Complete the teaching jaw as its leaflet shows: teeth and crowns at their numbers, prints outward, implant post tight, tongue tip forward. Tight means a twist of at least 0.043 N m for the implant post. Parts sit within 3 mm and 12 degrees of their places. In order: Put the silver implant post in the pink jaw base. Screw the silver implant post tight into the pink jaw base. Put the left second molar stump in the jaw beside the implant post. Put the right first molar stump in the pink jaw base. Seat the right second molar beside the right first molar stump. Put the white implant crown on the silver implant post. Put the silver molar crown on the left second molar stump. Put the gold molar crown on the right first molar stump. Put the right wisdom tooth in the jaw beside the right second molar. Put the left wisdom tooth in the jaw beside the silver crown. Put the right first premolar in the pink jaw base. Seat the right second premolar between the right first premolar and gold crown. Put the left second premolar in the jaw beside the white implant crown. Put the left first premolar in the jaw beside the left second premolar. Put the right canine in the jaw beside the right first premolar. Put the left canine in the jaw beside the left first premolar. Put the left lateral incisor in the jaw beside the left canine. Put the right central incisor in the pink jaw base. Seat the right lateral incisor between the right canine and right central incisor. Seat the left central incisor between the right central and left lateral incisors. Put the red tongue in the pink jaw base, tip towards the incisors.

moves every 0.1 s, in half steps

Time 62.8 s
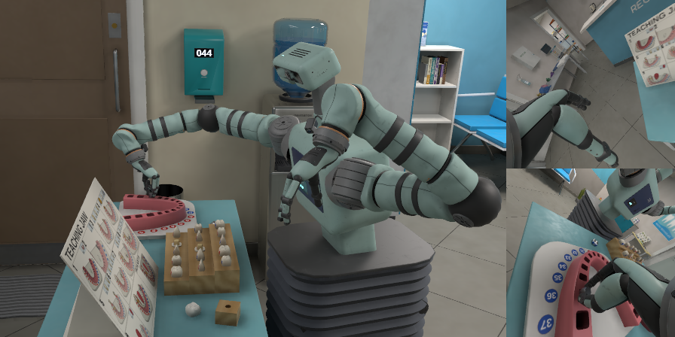C519 R421669681500600501574501433003t513528604i513551606m505537556e470609702 L526596477500600500569500573081t513510603i518411604m503410605e604592483

R500498500499596501500m500500498
R500498500499596501500
R500498500497592500500
R499498501497570500500t500515495i503482493m500501498
R499498501499544501500
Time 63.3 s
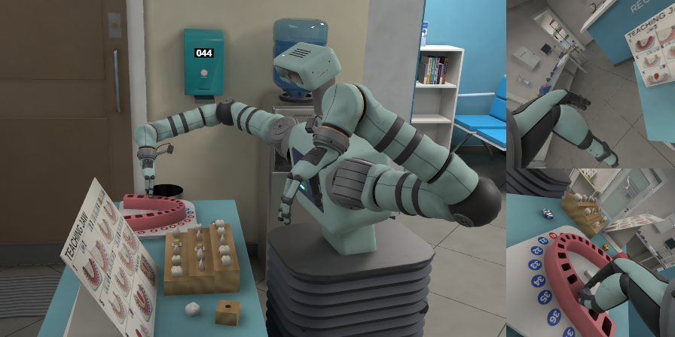C519 R421669680500600501506501400004t512527604i513550606m505537554e484606717 L526596477500600500569500573081t513510603i518411604m503410605e604592483

R499498501499522501500
R499498501499508501500
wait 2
Ri502485495m500500501
Rt501501499i501499499
Rt500495500i501505500m500500502
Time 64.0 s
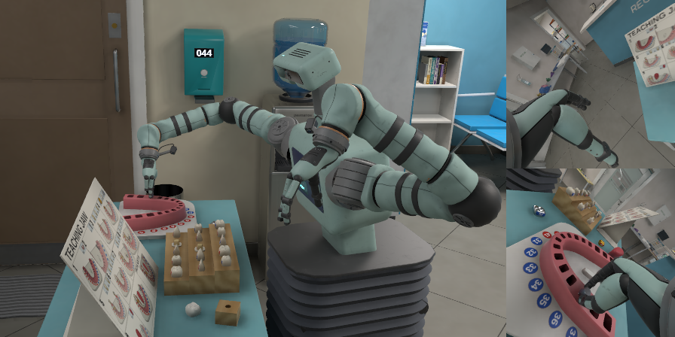C519 R421669680500600500500500400006t512526604i513551606m505538554e486605718 L526596477500600500569500573081t513510603i518411604m503410605e604592483

Rt497496500i503504500m500500502
Rt492499500i507501500m500500502
Rt489503500i509497500m500500502
Rt490506500i509495500m500500502
Rt496507500i504493499
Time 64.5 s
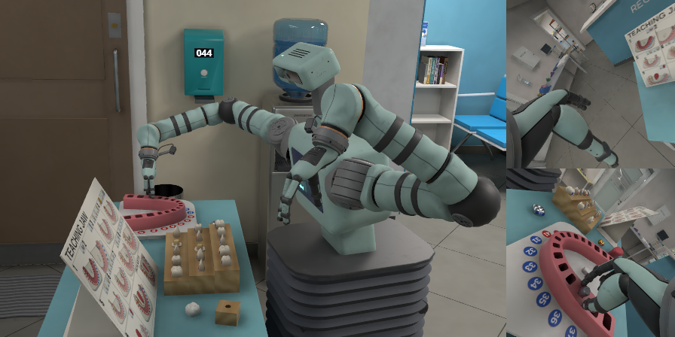C519 R421669680499600500500500400005t501527604i524550606m505538557e486605718 L525596477500600500569500573081t513510603i518411604m503410605e604592483

Rt505511499i497489497
Rt512515498i493484495m500500501
Rt515510499i493487496
Ri495488496
Rt513509498m500500501
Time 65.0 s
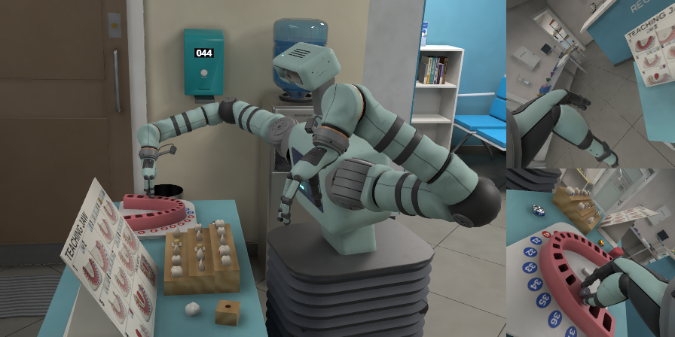C519 R421669680500600500500500400000t504531605i520548606m505538558e486605718 L526596477500600500569500573081t513510603i518411604m503410605e604592483

Rt513511496i497487494
Rt513512495i496486493
Rt513513495i496485493
Rt513514494i497484493
hold
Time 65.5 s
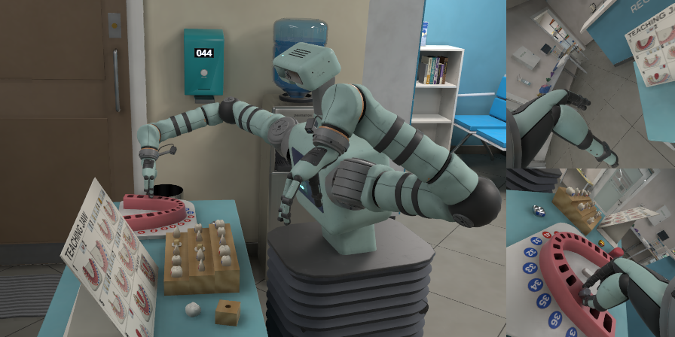C519 R421669680500600500500500400001t505530604i515549606m505538559e486605718 L526596477500600500569500573081t513510603i518411604m503410605e604592483

hold
Rt507498500i499501500
Rt506495500i499504500
Rt505493500i499506500
Rt503495500i501504499
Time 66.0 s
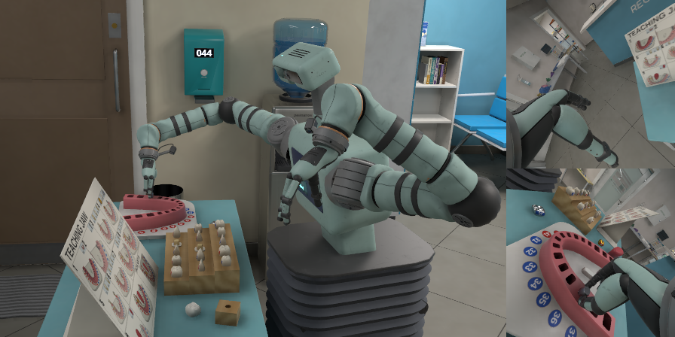C519 R421669680499600500500500400009t511524604i513553606m505538559e486605718 L526595477500600500569500573081t513510603i518411604m503410605e604592483

Rt495498500i505501500
Rt490502500i509498500
Rt489506500i511495500
Rt493507500i507493500
Rt501510500i500490499
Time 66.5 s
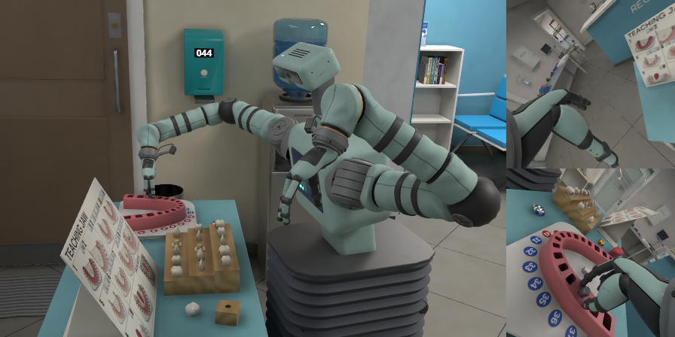C519 R421669680500600500500500400003t501528604i524549606m505538559e486605718 L525596477500600500569500573081t513510603i518411604m503410605e604592483

Rt509514498i494486496
Rt513515497i492483494
Rt514508498i495488495
Ri497489495
Rt514510497i501490496
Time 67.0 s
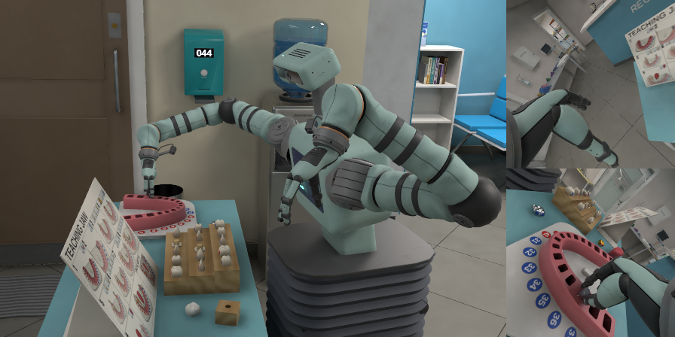C519 R421669680500600500500500400000t505532604i519548606m505538559e486605718 L525596477500600500569500573081t513510603i518411604m503410605e604592483

Rt513511496i497487494
Rt512512495i497485493
hold
Rt513513494
hold
hold
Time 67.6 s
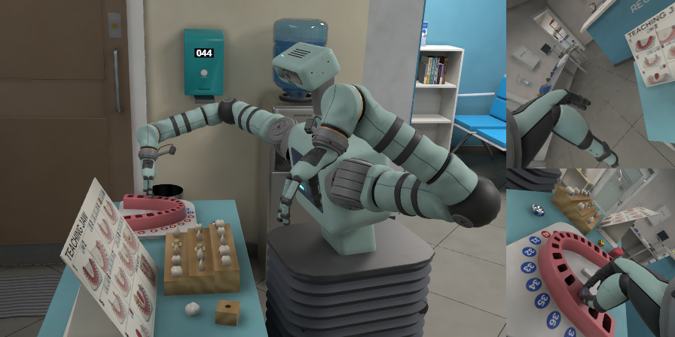C519 R421669680500600500500500400000t505531603i515548605m505538559e486605718 L525596477500600500569500573081t513510603i518411604m503410605e604592483

Rt508495501i498503500
Rt508492501i498506500
Rt507492501i498506500
Rt500496501i502503500
Rt492500500i507499500
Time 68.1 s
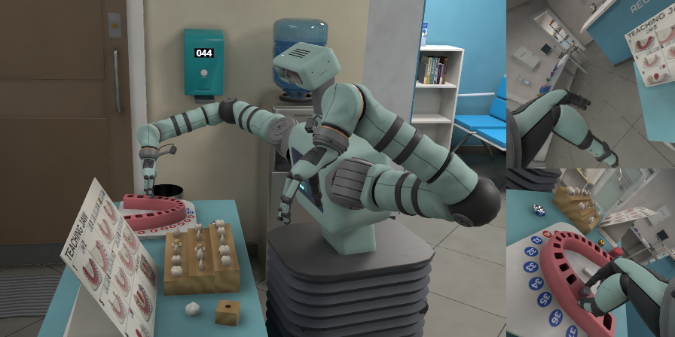C519 R421669681499600500500500400011t510523604i514554606m505538559e486605718 L526595477500600500569500573081t513510603i518411604m503410605e604592483

Rt489504500i511495500
Rt490506500i510494500
Rt498508500i504492499
Rt506512499i496488497
Rt513516497i492484494
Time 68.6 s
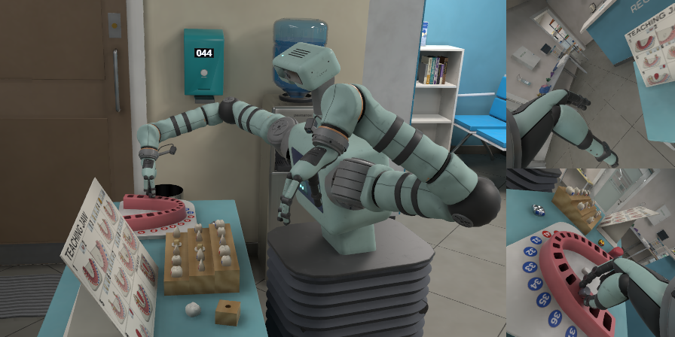C519 R421669680500600500500500400000t503532604i523546605m505538559e486605718 L526596477500600500569500573081t513510603i518411604m503410605e604592483

Rt514509498i493487495
Ri495488495
Rt514508498i498489496
Rt514510497i498488495
Rt514511496i497487494
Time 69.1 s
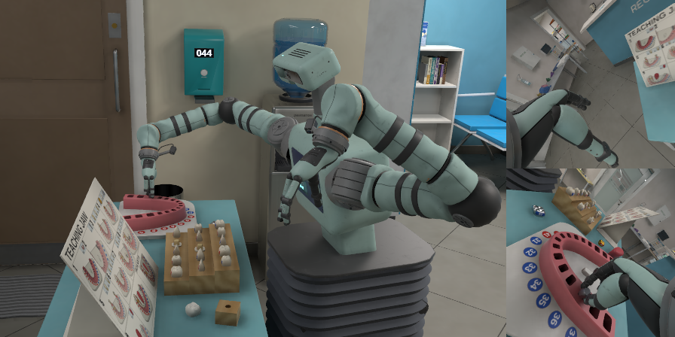C519 R421669680500600500500500400000t504532603i520547606m505538559e486605718 L525596477500600500569500573081t513510603i518411604m503410605e604592483

Rt514512495i497485493
Ri497485493
Rt513513495
Rt513514495
Rt509513496
Rt509505499i498493497
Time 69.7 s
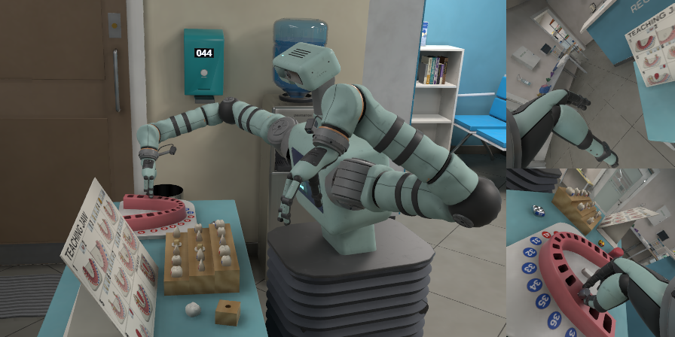C519 R421669680500600500500500400000t504531603i516548606m505538559e486605718 L526596477500600500569500573081t513510603i518411604m503410605e604592483

Rt509494501i497503500
Rt509491501i497507500
hold
Ri500503500
Rt500498500
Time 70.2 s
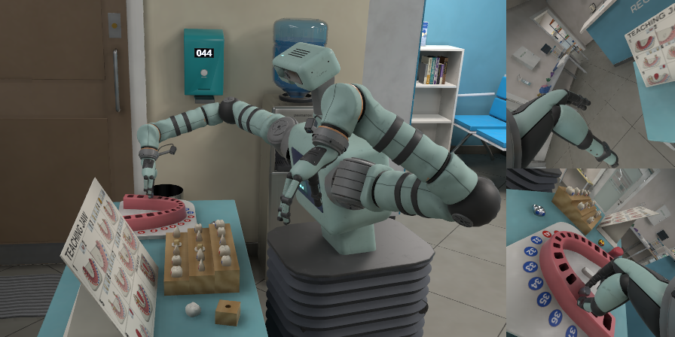C519 R421669681500600500500500400011t512523604i513554605m505538559e486605718 L526595477500600500569500573081t513510603i518411604m503410605e604592483

hold
Rt500501500
Rt501501501i500502500m500499503
hold
Rt501499501i500504500m500499503
Rt500498500i499505500
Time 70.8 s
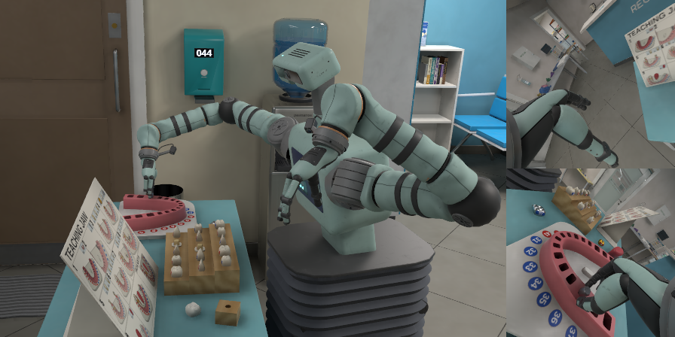C519 R421669680500600500500500400011t513523605i513556605m505537562e486605718 L525596477500600500569500573081t513510603i518411604m503410605e604592483

Ri499505500
R503484500500498500500t500498500i499503500
R504466496500496500500i500500499
R514454469500480500500i500499500
R526452438500456500500
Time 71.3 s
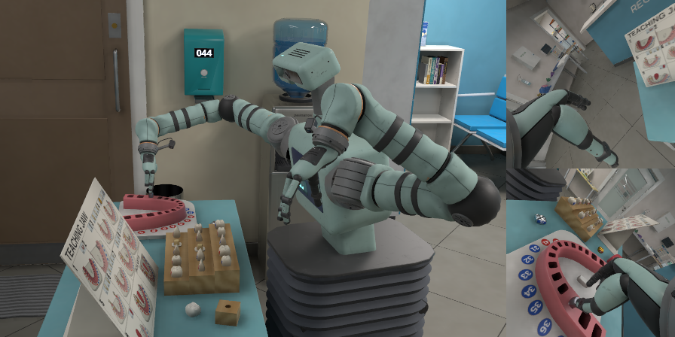C519 R423662676499600500512500401015t512520605i513559605m505537562e486603718 L526595477500600500569500573081t513510603i518411604m503410605e604592483

R535462413500442500500
R539476399500438500500
R542486396500440497500
R542492396500442497500e450506450
R543494394499442499500e447506442
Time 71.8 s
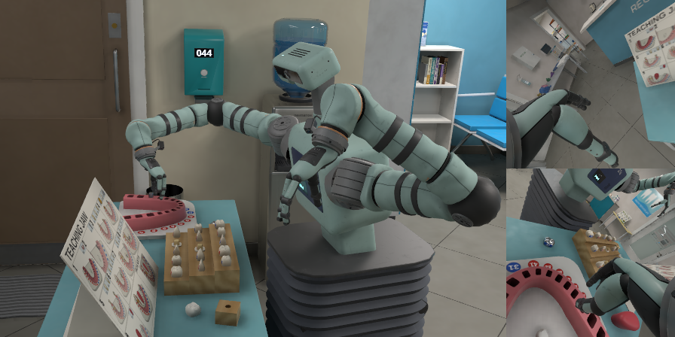C519 R433658648500600500564500423015t512520605i513559605m505536562e475604708 L525595477500600500569500573081t513510603i518411604m503410605e604591483

R543494394500442500500
R543498394500442500500
R543500394499444499500
R542504396499444499500
R542506396500442500500
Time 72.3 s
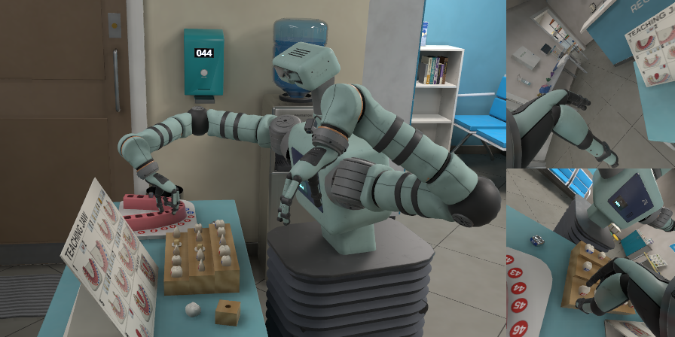C519 R445659618500600500595500469015t512520605i513559605m505536562e461607686 L525596477500600500569500573081t513510603i518411604m503410605e604591483

R540510404500442500500
R536516414497444500500
R527526436497456500500
R520534459500468500500
R512530481499482501500
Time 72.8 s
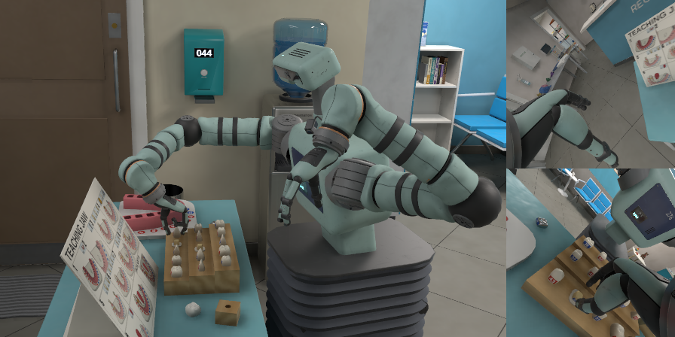C519 R453666599501600501599499511015t512520605i513559605m505536562e455609661 L526596477500600500569500573081t513510603i518411604m503410605e604591483

R505520494499492501500
R501510501
hold
hold
R503508503t500502500i500498500
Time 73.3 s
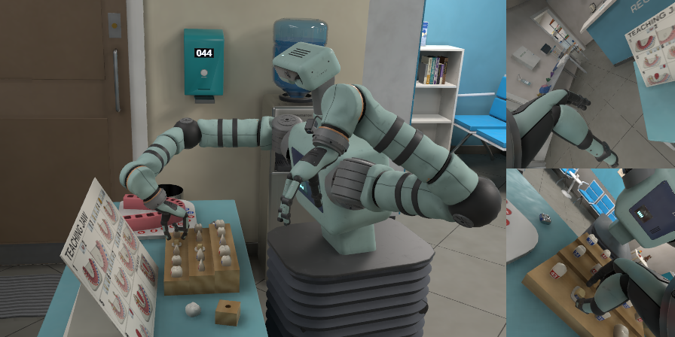C519 R453669599500600500599500513015t512520605i513559605m505536562e455611659 L526596477500600500569500573081t513510603i518411604m503410605e604591483

R503518503t500506500i500495500
R503516503i500495500
R502510504t500505500i500494500
Rt500505500i500494500
Rt500505500i501494500
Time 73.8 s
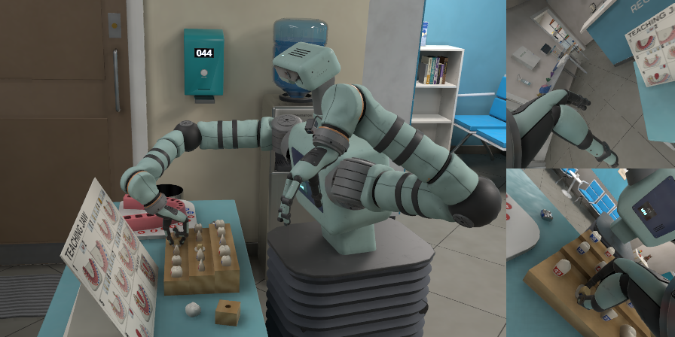C519 R453672599500600500599500513006t512526605i513553606m505536562e455613659 L526596477500600500569500573081t513510603i518411604m503410605e604591483

Rt500502500i501493500
Rt501505498i501495498
Rt501510497i502490497m500500498
Rt501515494i502486494m500500497
Rt501516495
